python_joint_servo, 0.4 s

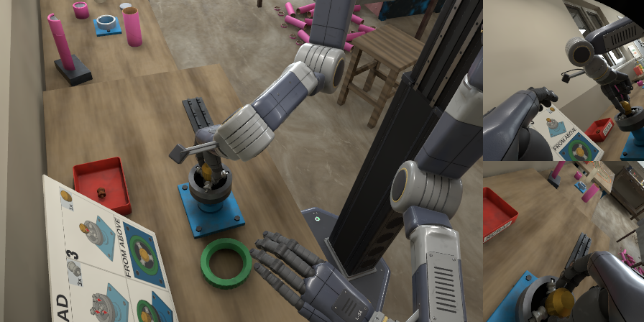R joints -53 35 16 62 -43 -115 115, 430 -7 136, 0 0 -100, 8 -100 0, 35, tips 13 20 124, 23 70 125, 6 70 126, -10 43 56, -22 42 51. L joints 41 12 17 75 80 -115 -87, 388 281 205, 32 -69 -65, -44 51 -74, 96, tips 15 26 114, 21 -121 115, 4 -121 116, -13 -121 112, -29 -118 92. Torso joints 728. Base. Camera 578 496 761, -26 -61 -75, -94 33 6
right.servo_j([-0.927, 0.616, 0.275, 1.077, -0.743, -2.002, 2.011])
right.gripper.move(0.035)
right.move_thumb(0.013, 0.020, 0.124)
right.move_index(0.023, 0.070, 0.125)
right.move_middle(0.006, 0.070, 0.126)
right.move_ring(-0.010, 0.043, 0.056)
right.move_little(-0.022, 0.042, 0.051)
left.servo_j([0.708, 0.217, 0.289, 1.310, 1.401, -2.006, -1.526])
left.gripper.move(0.096)
left.move_thumb(0.015, 0.026, 0.114)
left.move_index(0.021, -0.121, 0.115)
left.move_middle(0.004, -0.121, 0.116)
left.move_ring(-0.013, -0.121, 0.112)
left.move_little(-0.029, -0.118, 0.092)
torso.move(0.728)
base.move(0.000, 0.000, 0.000)

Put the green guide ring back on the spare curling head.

right.servo_j([-0.911, 0.378, 0.124, 1.398, -0.711, -1.771, 1.502])
right.gripper.move(0.043)
right.move_thumb(0.015, 0.018, 0.124)
right.move_index(0.024, 0.075, 0.125)
right.move_middle(0.006, 0.076, 0.126)
right.move_ring(-0.010, 0.041, 0.064)
right.move_little(-0.021, 0.040, 0.058)
left.servo_j([0.708, 0.215, 0.289, 1.313, 1.402, -2.006, -1.525])
left.move_thumb(0.015, 0.027, 0.114)
left.move_index(0.022, -0.121, 0.115)
